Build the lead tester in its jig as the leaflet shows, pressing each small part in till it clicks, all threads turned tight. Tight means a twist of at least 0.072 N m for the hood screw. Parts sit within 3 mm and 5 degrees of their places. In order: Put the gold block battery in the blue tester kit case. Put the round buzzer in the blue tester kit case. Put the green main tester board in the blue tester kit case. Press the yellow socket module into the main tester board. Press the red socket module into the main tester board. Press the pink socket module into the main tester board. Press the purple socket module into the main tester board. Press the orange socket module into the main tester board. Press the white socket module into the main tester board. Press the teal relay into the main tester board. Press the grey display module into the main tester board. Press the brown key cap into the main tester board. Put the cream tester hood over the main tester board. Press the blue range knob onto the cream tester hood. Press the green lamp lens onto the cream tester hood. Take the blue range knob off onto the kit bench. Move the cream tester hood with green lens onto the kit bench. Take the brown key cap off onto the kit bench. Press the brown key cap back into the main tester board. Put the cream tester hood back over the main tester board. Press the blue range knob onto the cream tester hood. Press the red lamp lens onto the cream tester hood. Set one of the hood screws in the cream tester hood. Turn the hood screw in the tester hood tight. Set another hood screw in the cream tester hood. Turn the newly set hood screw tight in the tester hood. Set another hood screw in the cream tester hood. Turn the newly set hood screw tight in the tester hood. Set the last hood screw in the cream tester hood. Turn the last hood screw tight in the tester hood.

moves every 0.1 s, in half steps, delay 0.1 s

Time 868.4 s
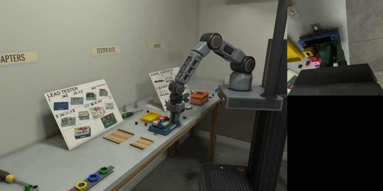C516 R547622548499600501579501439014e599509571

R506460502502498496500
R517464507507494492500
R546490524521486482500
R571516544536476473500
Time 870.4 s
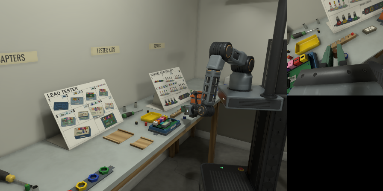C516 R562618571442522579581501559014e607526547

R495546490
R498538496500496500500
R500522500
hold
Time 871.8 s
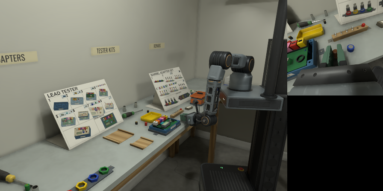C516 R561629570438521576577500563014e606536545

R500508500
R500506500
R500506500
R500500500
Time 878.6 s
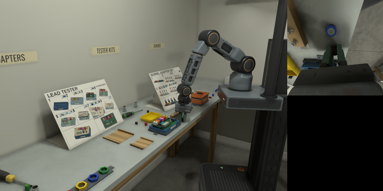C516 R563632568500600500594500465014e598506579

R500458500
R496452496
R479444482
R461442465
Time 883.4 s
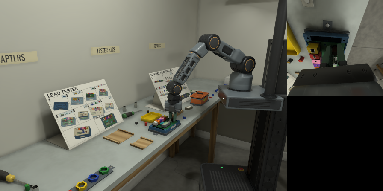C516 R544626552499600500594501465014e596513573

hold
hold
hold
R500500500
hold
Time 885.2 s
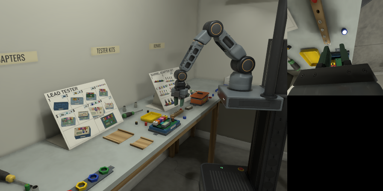C516 R561612588499600499581500442032e608491595

R548482602500536498536
R548484604500536500500
R548484602502536500500
R550484602502536498500
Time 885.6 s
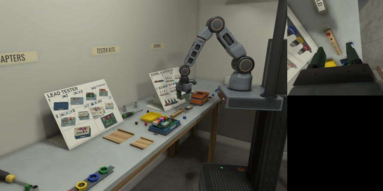C516 R571609610499600499563500422068e615485606

R550484602500536498500
R550484604500534500500
R550486604502534500500
R548486604502536498500
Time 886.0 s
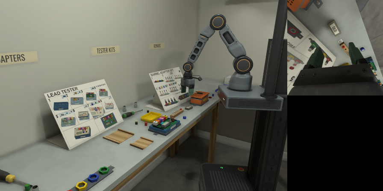C516 R584605634499600500538500407072e623482616

R548488604500536498500
R546488606500536500500
R546490606502536500500
R544490606502536498500
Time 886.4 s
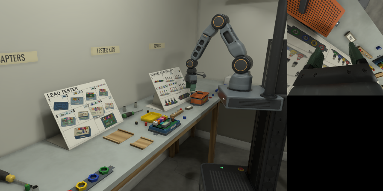C516 R593603653499600499515499401072e630482626

R542492608502534498500
R542496608502534498500
R542502610500536500500
R540508609500536500500
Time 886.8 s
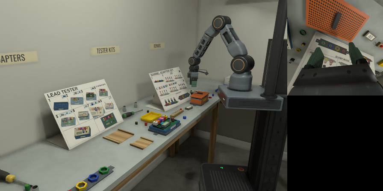C516 R603601678500600500486500401072e634485636

R538516609502536498500
R534524609502536498500
R530532609502536500500
R528538606500534500500
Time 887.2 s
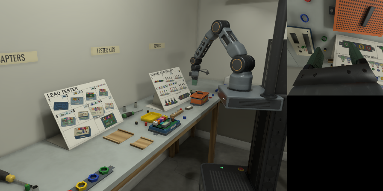C516 R610605698500600500464500407072e636494650

R524546602500532500500
R522550598502528500500
R521552590502520498500
R518550580502512498500
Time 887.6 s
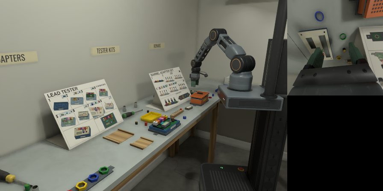C516 R616616721500600500443500418072e638509663

R512546557
R505540535
R501524516
hold
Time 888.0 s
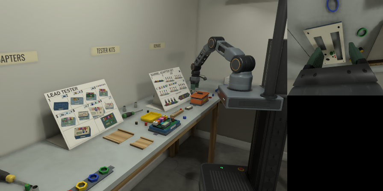C516 R618624730501600500441500419072e638520668

hold
hold
hold
R498520500
R498538500500500502500
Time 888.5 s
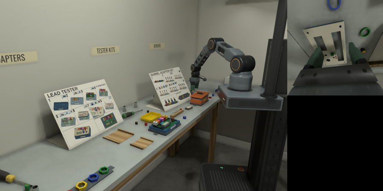C516 R618625730500600500441501419072e638521669

R498542500
R500530502
R500516500500500500500
hold
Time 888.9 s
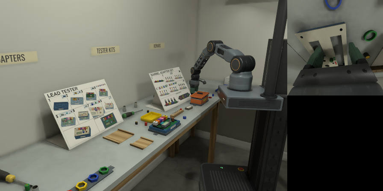C516 R618632730500600500441500419072e638526670

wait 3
R500500500
hold
hold
R500500500500500500460
R500500500500500500460
R500500500500500500460
hold
hold
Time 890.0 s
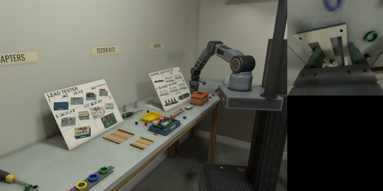C516 R618632730500600500441500419068e638526670

R500500500500500500460
R500500500500500500490
R500500500500500500490
R500500500500500500490
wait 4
R500484500
R500468500
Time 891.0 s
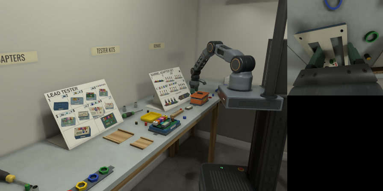C516 R618632730500600500441500419065e638525670

R500458500
R500460498
R503452492
R505444482
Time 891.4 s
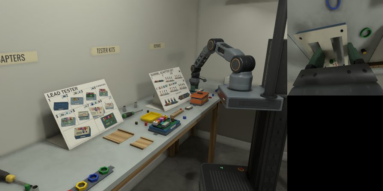C516 R618624730500600500441500419065e638518668

R511436457500504500500
R517436431500508500500
R521436413500512500500
R523442408498516500500
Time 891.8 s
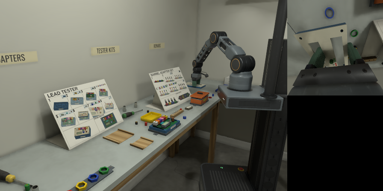C516 R621609716500600501437500422065e641501658

R521446405498522500500
R516450403498526500500
R504456400498526500500
R492464397498526498500
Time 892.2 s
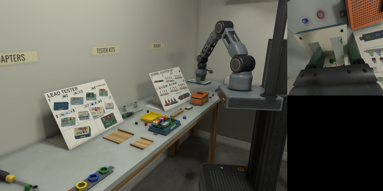C516 R624598696499600500425500434065e645485643

R478474396498526498500
R468482395500526500500
R458492398500526500500
R449498402498526500500
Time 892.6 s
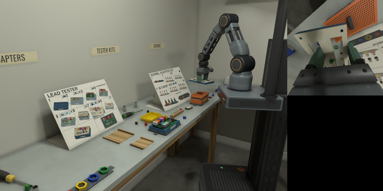C516 R618594674500600501414501450065e644478628

R443502403498526500500
R443504403500526502500
R443506403500528502500
R443506403498528500500
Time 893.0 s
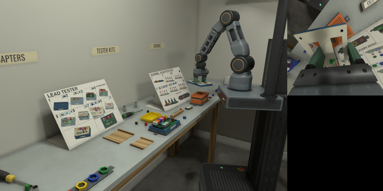C516 R608595656500600501406500465065e641475619

R443508401498526500500
R443510401500526500500
R445512401500526500500
R443512401498526502500
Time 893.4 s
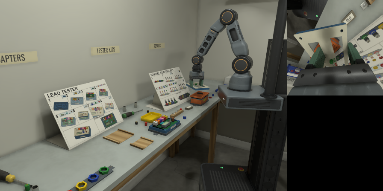C516 R596596636501600501401501484065e635475612

R443514401498526502500
R445514401500526500500
R447514402500526500500
R445514401498528500500
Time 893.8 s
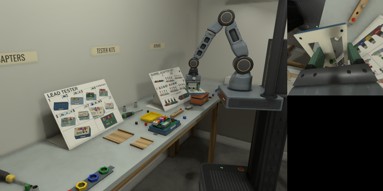C516 R585599615500600501400500503065e627478605

R447516402498528500500
R450518400500526500500
R450518400500526502500
R450518400498526502500
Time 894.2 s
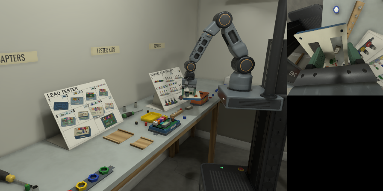C516 R573603592500600501403500525065e619482595

R452518398498526500500
R454518398500526500500
R454520398500526500500
R454520398498526500500
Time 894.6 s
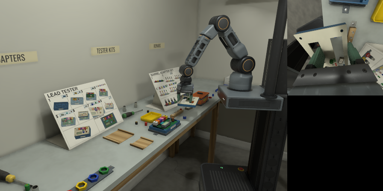C516 R564606574500600501409500541065e612489585

R454520398498524500500
R456520400500522500500
R461518409500516500500
R464516419500510500500
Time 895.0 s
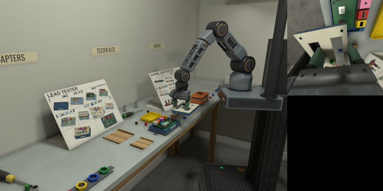C516 R554611551501600500417500556065e606499574

R471512434
R478510450498502502500
R488506473
hold
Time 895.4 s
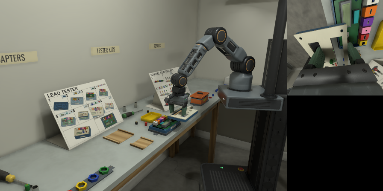C516 R549613540500600500419500558065e603505569

hold
hold
hold
R474502504
R447504506
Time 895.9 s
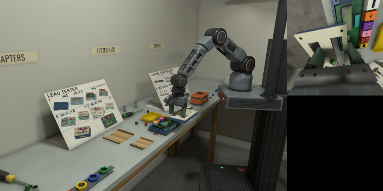C516 R549613540500600500419500558065e602506569

R429508509
R425508508
R429506509
R435506507502500500500
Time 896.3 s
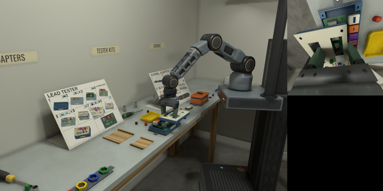C516 R532615542500600500419500558065e595517570

R449504506
R464504503
R482502503
hold
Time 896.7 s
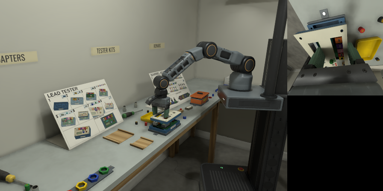C516 R523616543500600501419500558065e592525570

hold
hold
R500498500
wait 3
R500512500
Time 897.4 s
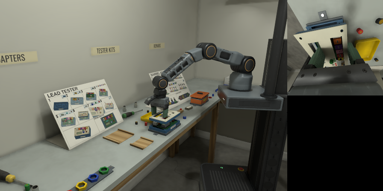C516 R523616543500600501419500558065e592525570

R500524500498500500500
R500526500
R500518500
R500512500
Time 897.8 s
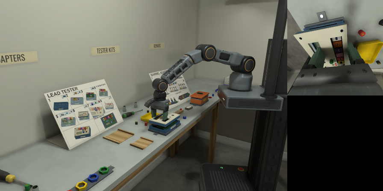C516 R523620543500600500419500558065e591528570

R500504500
hold
hold
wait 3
R500502500
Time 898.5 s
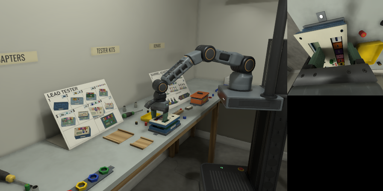C516 R523621543500600500419500558065e591528570

R500506500
R500508500
R500508502500500502500
R500510502
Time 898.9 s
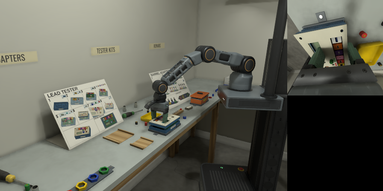C516 R523623543499600500419500558065e591529570

R500510500
R500508500
hold
R500500500
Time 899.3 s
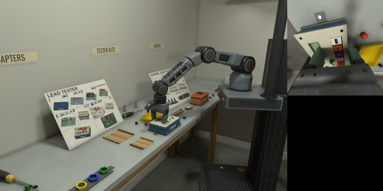C516 R523624543499600500419500558065e590530570

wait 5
R500498500
R500498500500500500510
R500498500500500500506
hold
hold
hold
